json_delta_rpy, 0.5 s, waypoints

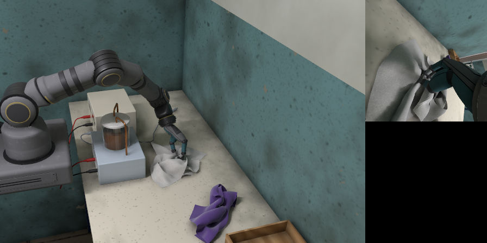R 538 34 17, -23 -18 -96, 65 -76 -1, 0, tips 14 39 101, 19 50 105, 4 50 105. Base. Camera 178 -1083 836, 28 82 -50, 95 -30 4

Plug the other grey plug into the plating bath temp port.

{"arm": {"position": {"x": 45.5, "y": -16.3, "z": 15.7}, "rotation": {"roll": 0.0, "pitch": -0.1, "yaw": 0.0}, "thumb": {"thumb_x": 3.2, "thumb_y": 26.6, "thumb_z": -16.6}, "index": {"index_x": -2.4, "index_y": -24.7, "index_z": -12.8}, "middle": {"middle_x": -0.6, "middle_y": -12.7, "middle_z": -6.5}}, "base": {"forward": 0.1, "left": 0.0, "turn_left": 0.0}}
